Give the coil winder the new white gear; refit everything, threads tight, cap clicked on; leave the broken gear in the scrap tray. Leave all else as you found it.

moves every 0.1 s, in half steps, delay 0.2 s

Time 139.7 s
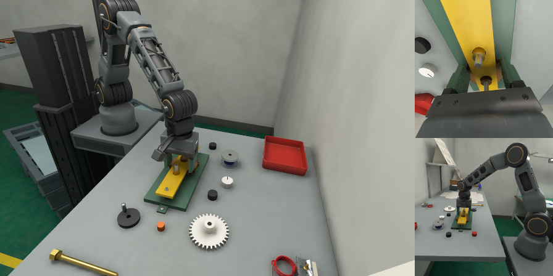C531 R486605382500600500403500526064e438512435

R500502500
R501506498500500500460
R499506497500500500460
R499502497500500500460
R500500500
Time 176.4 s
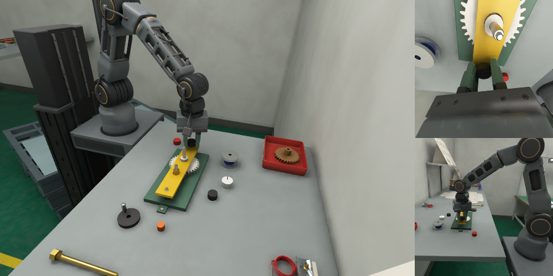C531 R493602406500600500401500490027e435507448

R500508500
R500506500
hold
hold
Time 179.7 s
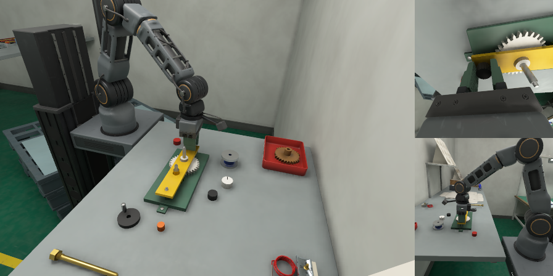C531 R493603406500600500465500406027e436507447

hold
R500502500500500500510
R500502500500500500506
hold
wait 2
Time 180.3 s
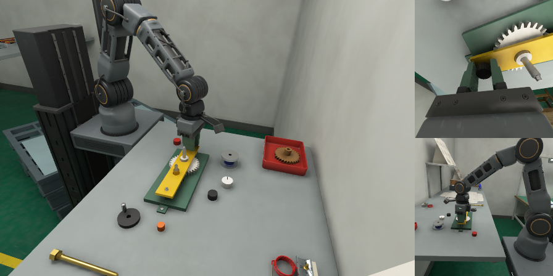C531 R493603406500600500461501408028e436507447

hold
R500500500500474500500
R500500500500430500500
R500500500500400500500
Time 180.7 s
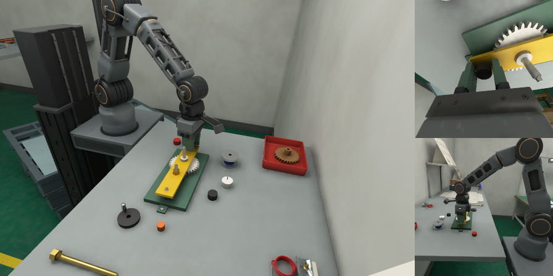C531 R493604406500600500463500407033e436507447

R500500500500392500500
R500500500500392500500
R500500500500392500500
R500498500502390501500
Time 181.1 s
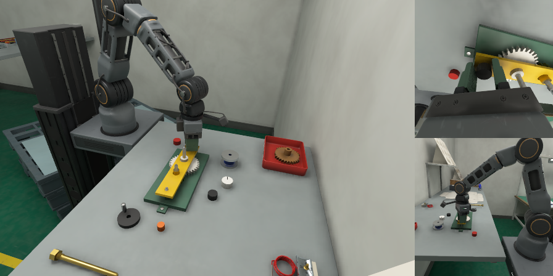C531 R493604406500600500535500406033e436507448

R500498500502390501500
R501500498500390500500
R501500498501392498500
R500500500502390501500
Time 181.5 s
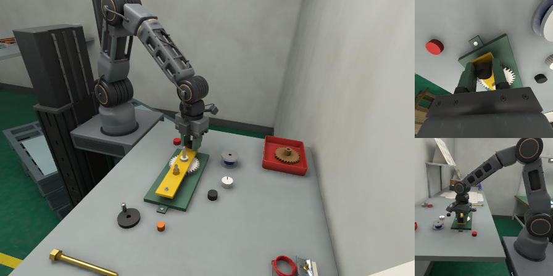C531 R493603406500600500593500463033e436507448

R500500500502390501500
R500500500500390500500
R500500500500392500500
R500498500502390501500
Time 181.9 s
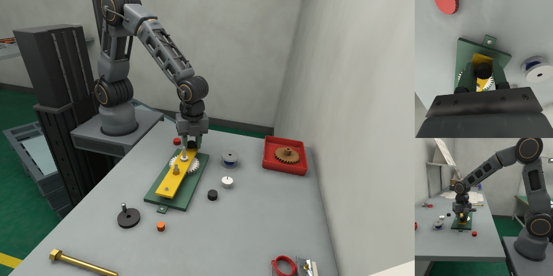C531 R493603406500600500590500544033e436507448

R500500500502390501500
R500500500501392498500
R500500500501392498500
R500498500500390500500
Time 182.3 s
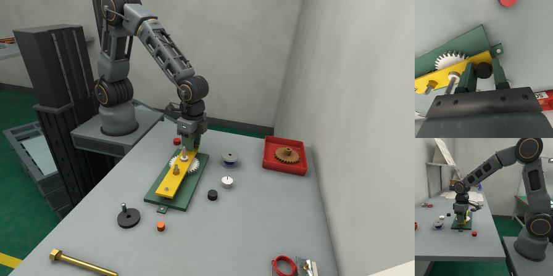C531 R493603406500600500538500593033e436507447

R500500500500390500500
R500500500500392500500
R500500500500392500500
R500500500502390501500
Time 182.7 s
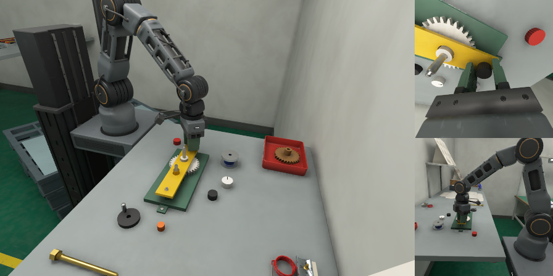C531 R493603406500600500448500585033e436507448

R500498500502390501500
R500498500500390500500
R500500500500390500500
R500500500500390500500
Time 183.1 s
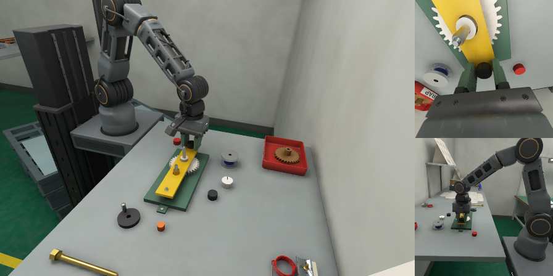C531 R493603406500600500402500519033e436507448

R500500500501390498500
R500500500501416498500
R500500500500462500500
hold
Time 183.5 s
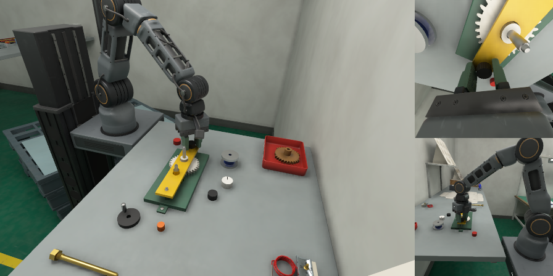C531 R493603406500600500419500442033e436507448

R500500500500500500500
R500500500500500500467
hold
hold
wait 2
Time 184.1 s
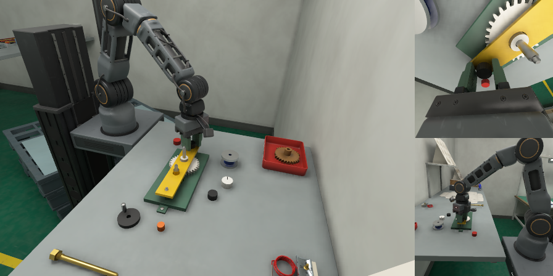C531 R493603406500600500425500434033e436507448

hold
R500500500500524500500
R500500500500568500500
R500500500500600500500
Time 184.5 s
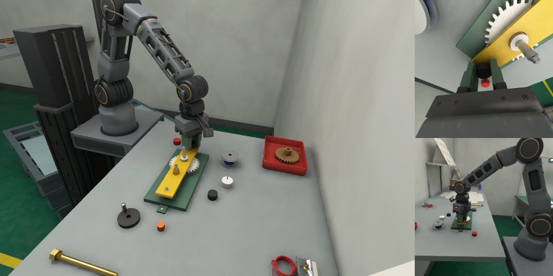C531 R493603406500600500425500434027e436507448

R500500500500608500500
R500500500500610500500
R500500500500610500500
R500500500499610502500
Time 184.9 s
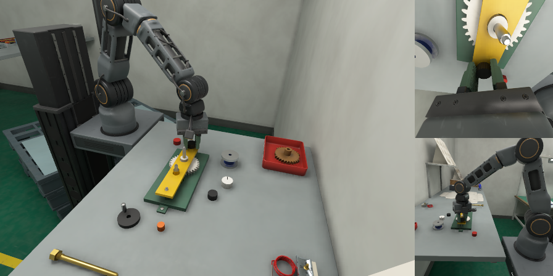C531 R493603406500600500400500504027e436507448

R500500500499608502500
R500500500497610501500
R500500500499610502500
R500500500500610500500
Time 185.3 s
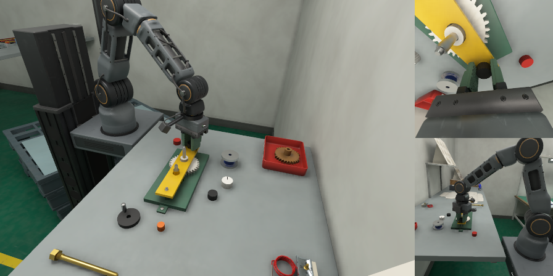C531 R493603406500600500436500577027e436507448

R500500500498610499500
R500500500500610500500
R500500500499608502500
R500500500497610501500
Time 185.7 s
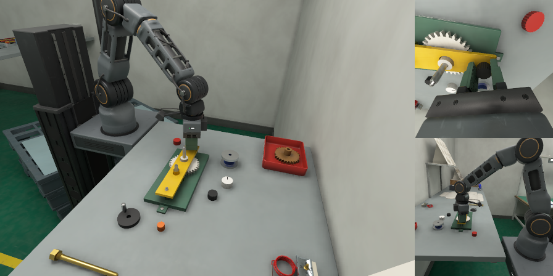C531 R493603406500600500514500599027e436507447

R500500500497610501500
R500500500497608501500
R500500500499608502500
R500500500499610502500
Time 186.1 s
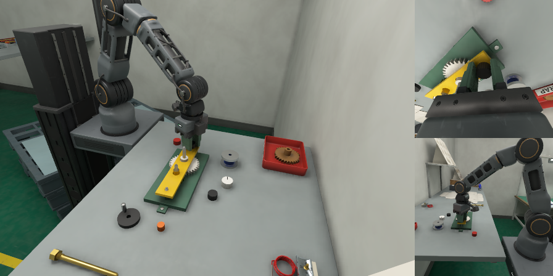C531 R493603406500600500583499556027e436507448

R500500500499610502500
R500500500499610502500
R500500500499610502500
R500500500499608502500
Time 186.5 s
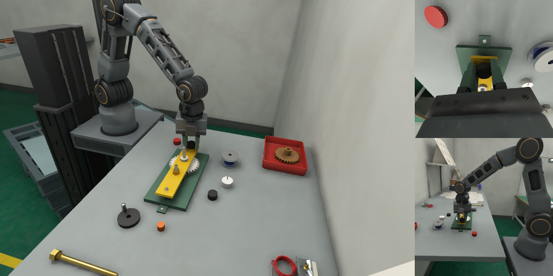C531 R493603406501600500597499476027e436507448

R500500500499610502500
R500500500499610502500
R500500500499608502500
R500500500500608500500
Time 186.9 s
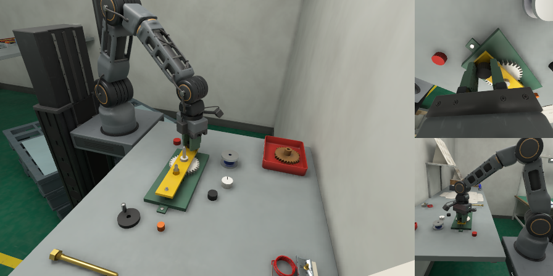C531 R493603406500600500548500412027e436507448

R500500500500610500500
R500500500499586502500
R500500500500540500500
R500500500500510500500
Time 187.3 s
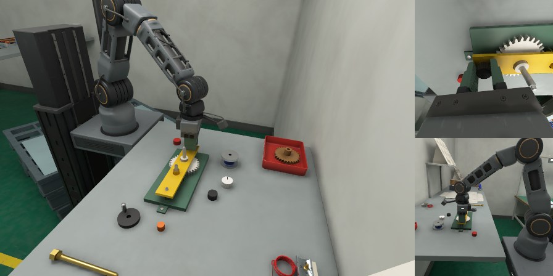C531 R493603406500600500470500405027e436507447

hold
hold
R500500500500500500510
R500500500500500500507
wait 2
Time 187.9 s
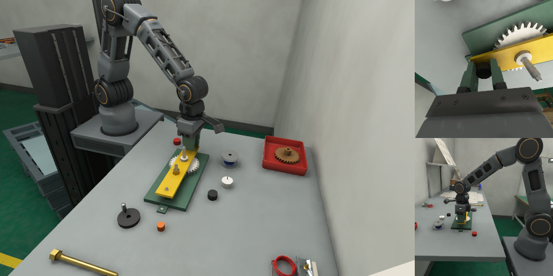C531 R493603406500600500460500408027e436507447

hold
hold
R500500500500476500500
R500500500500432500500
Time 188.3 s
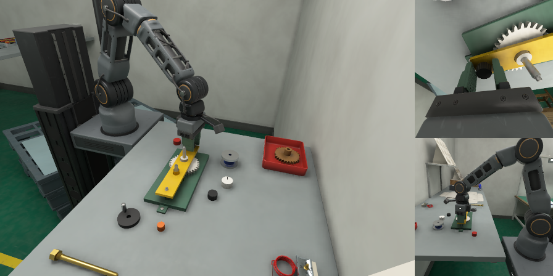C531 R493603406500600500460500408034e436507447

R500500500500400500500
R500500500500390500500
R500498500500390500500
R500498500502392501500
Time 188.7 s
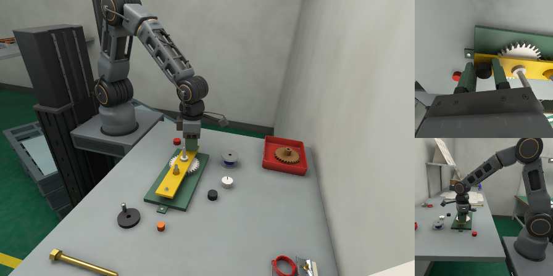C531 R493603406500600500525500403034e436507448

R500500500502390501500
R500502500500390500500
R500500500500390500500
R500498500502392501500
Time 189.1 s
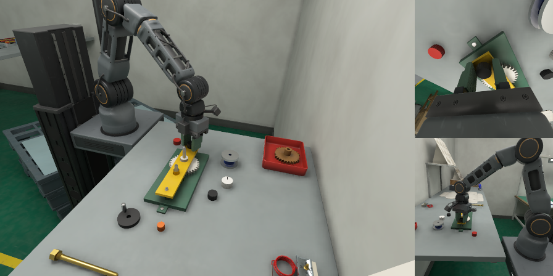C531 R493603406500600500589500454034e436507448

R500500500502392501500
R500500500501392498500
R500500500501390498500
R500500500500390500500
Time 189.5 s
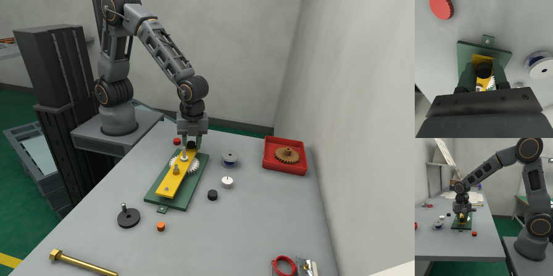C531 R493603407500600500594500534034e436507448

R500500500502390501500
R500500500502392501500
R501500498500392500500
R500500500500390500500
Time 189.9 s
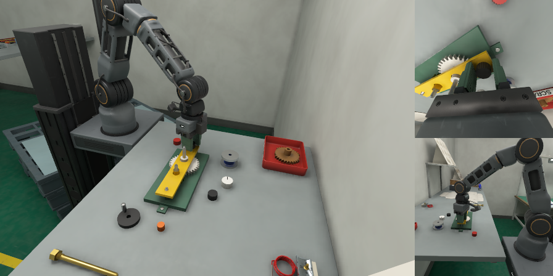C531 R493603406500600500538500592034e436507448

R500500500500390500500
R500500500500390500500
R500500500500390500500
R500500500502392501500
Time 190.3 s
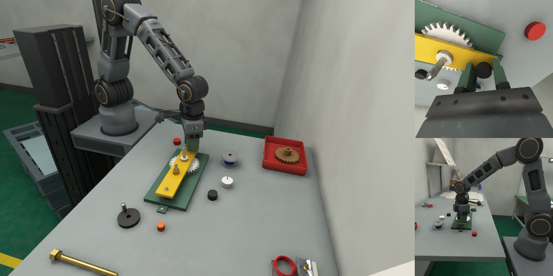C531 R493603406500600500467500594034e436507448

R500500500502392501500
R500500500500390500500
R500500500501390498500
R500500500500392500500
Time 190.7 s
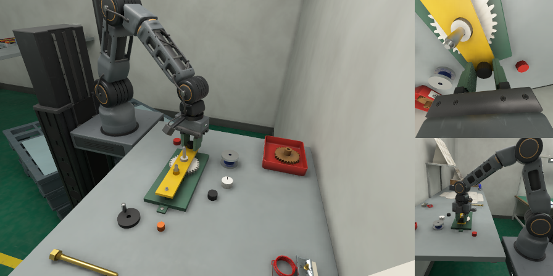C531 R493603406500600500404500529034e436507448

R500500500500392500500
R500500500502390501500
R498500499502416501500
R500500500500460500500
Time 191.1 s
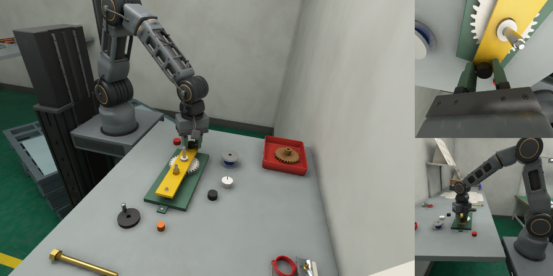C531 R493603406500600500414500448034e436507447

hold
hold
R500500500500500500466
hold
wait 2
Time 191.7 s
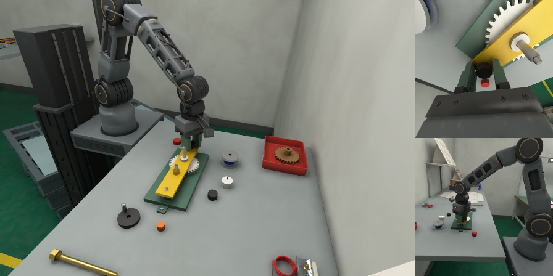C531 R493603407500600500425500434034e436507448

hold
hold
R500500500500526500500
R500500500500570500500
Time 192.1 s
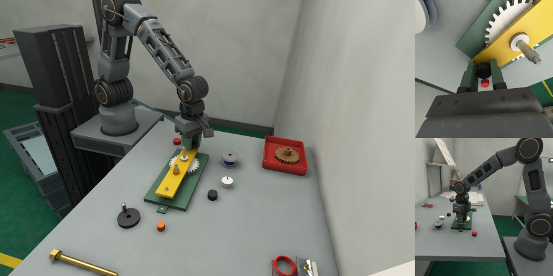C531 R493603406500600500425500434027e436507448

R500500500500600500500
R500500500498608499500
R500500500498610499500
R500500500500610500500
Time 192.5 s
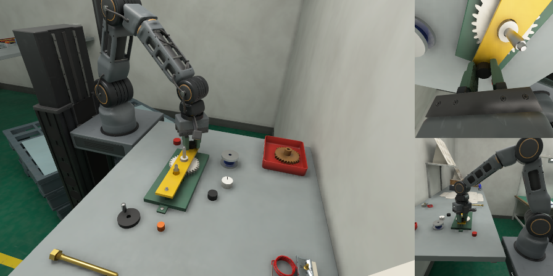C531 R493603406500600500401500483027e436507448

R500500500500608500500
R500500500498610499500
R500500500498610499500
R500500500497610501500
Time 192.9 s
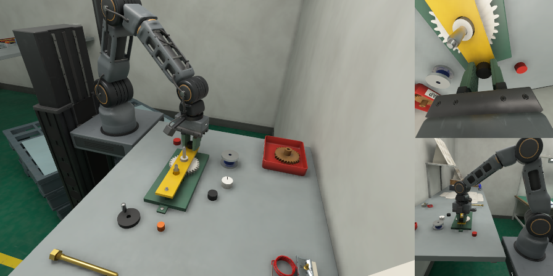C531 R493603406500600500415500553027e436507447

R500500500497610501500
R500500500498610499500
R500500500498608499500
R500500500497610501500
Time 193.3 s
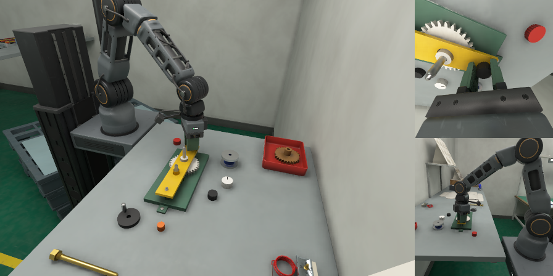C531 R493603406500600500483500599027e436507447

R500500500499610502500
R500500500499610502500
R500500500499608502500
R500500500499608502500
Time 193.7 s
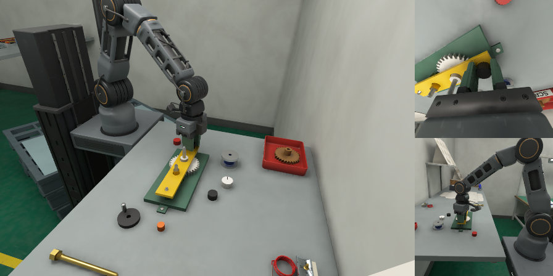C531 R493604406500600500569499572027e436507447

R500500500499610502500
R500500500499610502500
R500500500499610502500
R500500500499610502500
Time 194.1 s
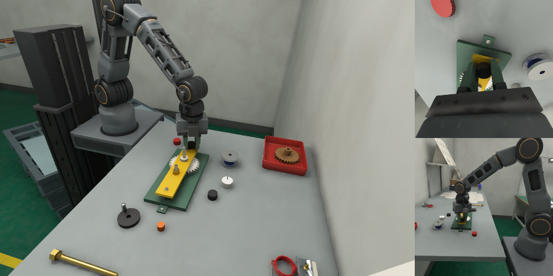C531 R493604406501600500600499498027e436507447

R500500500499610502500
R500500500499608502500
R500500500499610502500
R500500500499610502500
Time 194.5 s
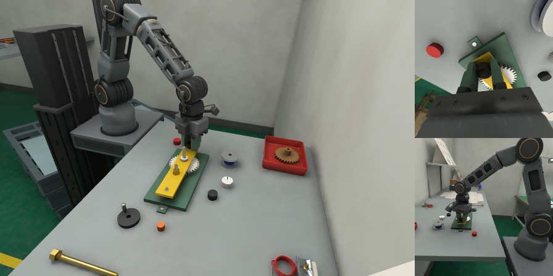C531 R493604406501600500565500424027e436507448

R500500500500610500500
R500500500500610500500
R500500500500586500500
R500500500500540500500
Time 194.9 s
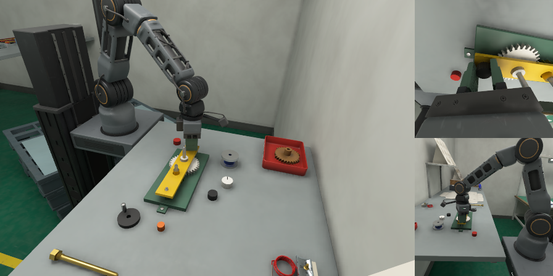C531 R493604406500600500488500401027e436507447

hold
hold
R500500500500500500510
R500500500500500500507
